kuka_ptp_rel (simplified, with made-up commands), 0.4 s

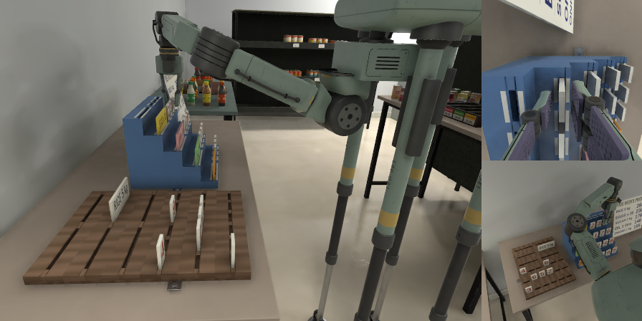R joints -13 113 85 79 68 99 21, 712 -280 181, 0 0 -100, -100 0 0, 24. Torso joints 596. Base. Camera 540 790 400, -6 -92 -38, -100 6 3

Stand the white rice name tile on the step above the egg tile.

PTP_REL {A1 0.42, A2 1.56, A3 -1.08, A4 -2.12, A5 -1.07, A6 1.98, A7 0.87}
